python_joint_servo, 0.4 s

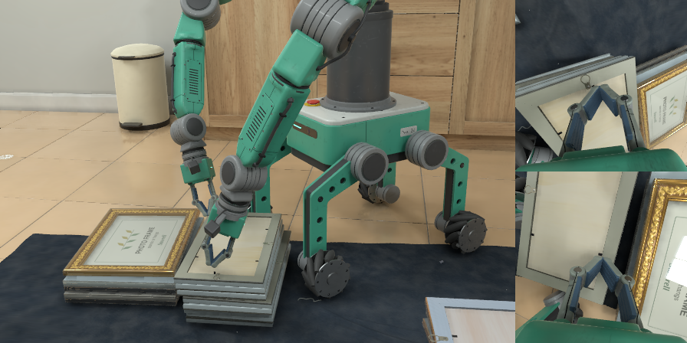R joints 56 2 39 48 -35 -16 -42, 413 -64 161, -3 41 -91, 81 -53 -27, 0. L joints 56 10 42 49 62 10 -43, 496 172 159, 28 -20 -94, 76 -55 35, 0. Torso joints 24. Base. Camera 881 1209 774, -41 -84 -35, -90 44 -3
right.servo_j([0.969, 0.043, 0.688, 0.835, -0.617, -0.277, -0.739])
right.gripper.move(0.000)
left.servo_j([0.977, 0.171, 0.731, 0.848, 1.083, 0.180, -0.749])
left.gripper.move(0.000)
torso.move(0.024)
base.move(0.000, 0.000, 0.000)

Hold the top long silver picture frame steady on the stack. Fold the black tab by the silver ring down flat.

right.servo_j([0.939, 0.047, 0.726, 0.798, -0.623, -0.294, -0.782])
left.servo_j([0.960, 0.167, 0.740, 0.821, 1.077, 0.166, -0.742])
